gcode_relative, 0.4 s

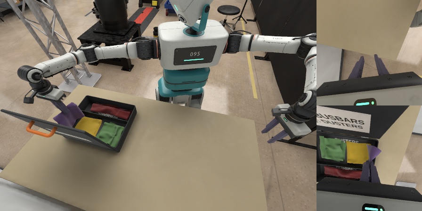R 252 -704 161, -1 -1 -100, -37 -93 1, 4. L 505 303 152, 0 0 -100, -100 -1 0, 40. Base. Camera 746 -230 780, -61 4 -79, 10 99 -2

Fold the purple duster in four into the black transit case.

T1 G91 G1 X0.0 Y0.0 Z0.0 A0.0 B0.0 C0.0 S0.0
